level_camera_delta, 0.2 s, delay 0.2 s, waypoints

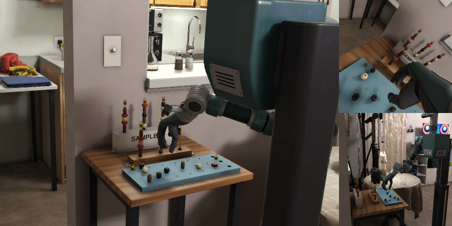R 17 476 1304, -3 100 4, -62 -5 78, 25, tips 15 27 124, 24 67 126, 7 67 126, -10 40 66, -21 39 60. Base. Camera 574, 1 26 96, 100 -5 0

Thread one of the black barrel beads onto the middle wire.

R502530470500498500499t500500500r500500499l499501499 B500500500
